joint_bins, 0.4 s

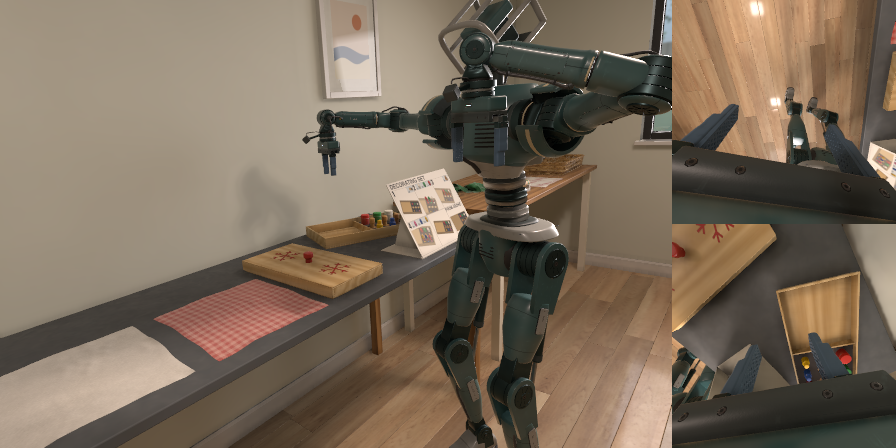R joints 82 99 -76 93 -89 96 -5, 317 -591 1111, 1 0 -100, -1 -100 0, 61. L joints 118 68 -91 117 -69 106 -127, 357 292 1223, 0 0 -100, 1 -100 0, 110. Torso joints 501. Base. Camera 988 1001 1336, -38 -89 -25, -91 41 -8

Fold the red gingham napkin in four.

128 129 128 128 128 128 127 141 128 128 128 128 128 128 129 255 128 166 154 120
